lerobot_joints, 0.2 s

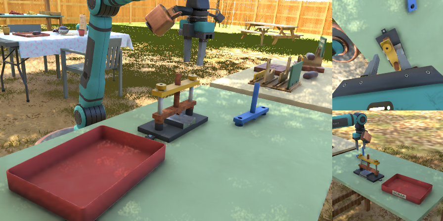R joints -2 10 78 0 92 92, 759 28 207, 0 0 -100, 100 -1 0, 49. Base. Camera 1402 -653 372, -70 63 -35, 65 76 6
{"j1.pos": -1.6, "j2.pos": 10.3, "j3.pos": 77.6, "j4.pos": 0.4, "j5.pos": 92.1, "j6.pos": 92.0, "grip.pos": 44, "forward.pos": 0.0, "left.pos": 0.0, "turn_left.pos": 0.0}

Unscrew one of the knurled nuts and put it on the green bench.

{"j1.pos": -2.0, "j2.pos": 9.6, "j3.pos": 81.9, "j4.pos": 0.1, "j5.pos": 88.1, "j6.pos": 92.4, "grip.pos": 44, "forward.pos": 0.0, "left.pos": 0.0, "turn_left.pos": 0.0}
